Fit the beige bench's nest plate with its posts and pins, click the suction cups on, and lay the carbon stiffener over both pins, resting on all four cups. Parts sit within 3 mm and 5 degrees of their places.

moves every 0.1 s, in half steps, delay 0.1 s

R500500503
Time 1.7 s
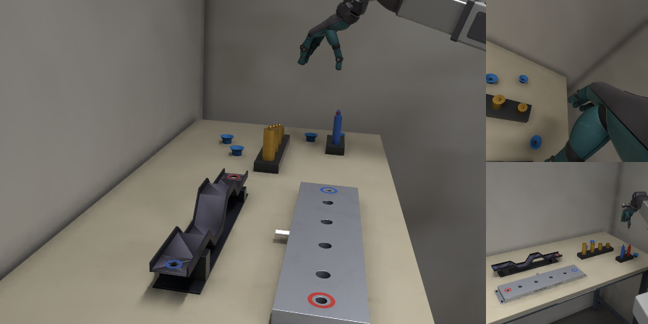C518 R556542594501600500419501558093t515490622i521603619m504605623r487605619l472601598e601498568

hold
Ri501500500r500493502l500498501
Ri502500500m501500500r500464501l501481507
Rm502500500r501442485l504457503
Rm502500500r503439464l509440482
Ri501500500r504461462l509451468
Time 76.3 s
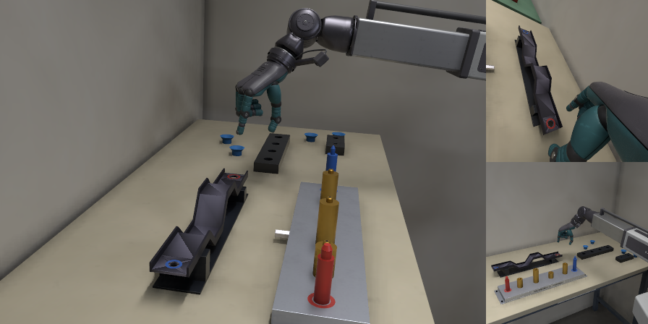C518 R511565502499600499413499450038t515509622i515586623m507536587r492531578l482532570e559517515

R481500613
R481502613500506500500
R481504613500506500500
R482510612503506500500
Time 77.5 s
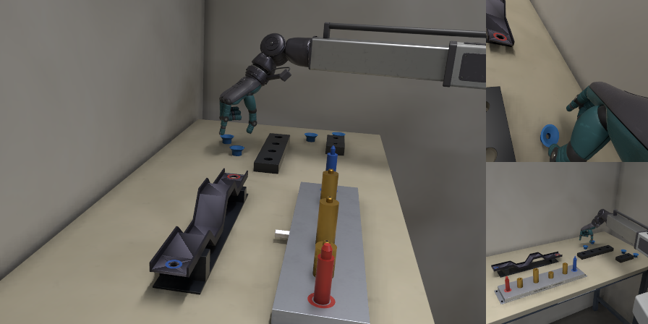C518 R500584561501600499409500458038t515509622i515586623m507536587r492531578l482532570e547532567

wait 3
R501500502
hold
R503500500
R503500500
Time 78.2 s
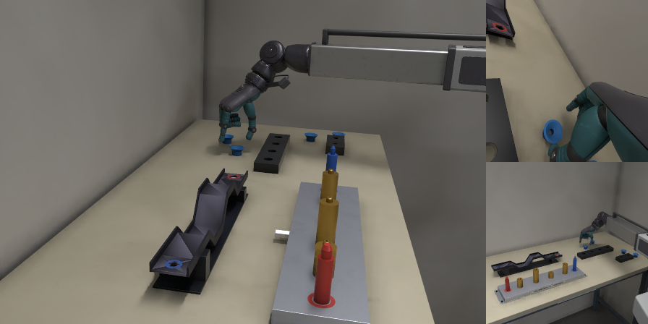C518 R500588561500600500409500458038t515509622i515586623m507536587r492531578l482532570e547536567

hold
hold
R501516502t500501500i500498500
R501530502t500504500i500494500
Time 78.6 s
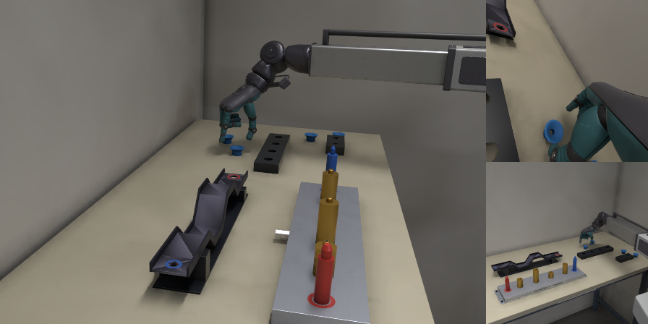C518 R500588561500600500409500458037t515509622i515586623m507536587r492531578l482532570e547536567

R501536502i500496500
R500530503i500495500
R501522502i500494500
R503514503t500501500i500493500
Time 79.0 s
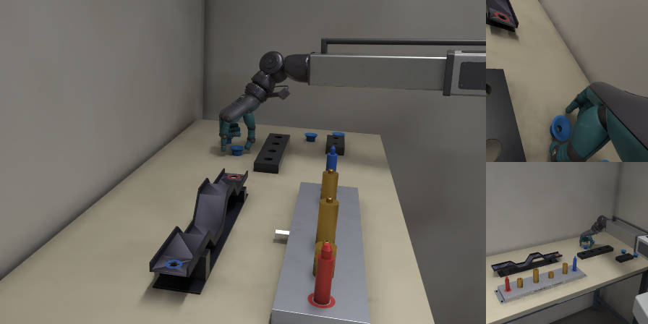C518 R500595561500600500409500458031t515513622i515580623m507536587r492531578l482532570e547542567

R501506502t500502500i499494500
Rt500504500i499495500
R501500502t500504500i500497500
Rt500504500i500497500
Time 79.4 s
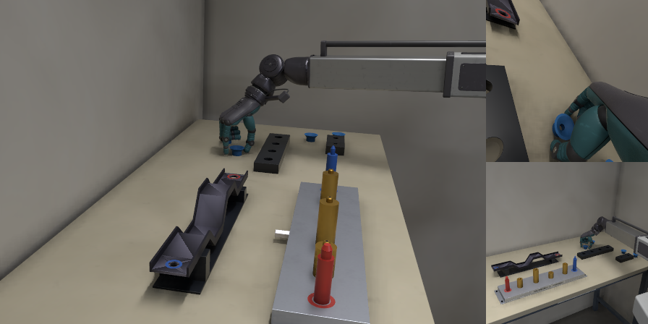C518 R501596561500600500409500458024t515515622i515573623m507536587r492531578l482532570e547543567

Rt500503500i500496500
Rt500503500
Rt500505500i500496500
Rt500505500i501496500
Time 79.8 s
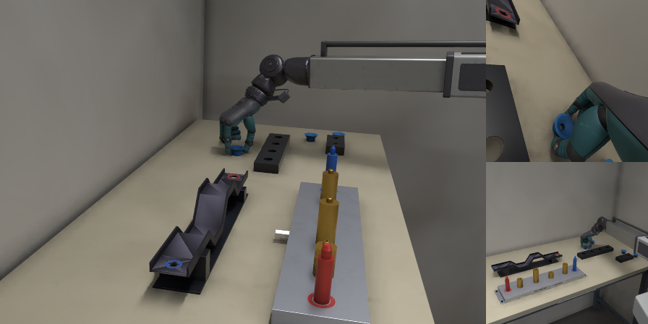C518 R501596561500600500409500458018t515519622i515569623m507536587r492531578l482532570e547543567

Rt500505500i501496500
Rt500504499
Rt501511497i501490498m500499497r500499497l501500498
Rt502518495i502483496m500498496r500499496l501499496
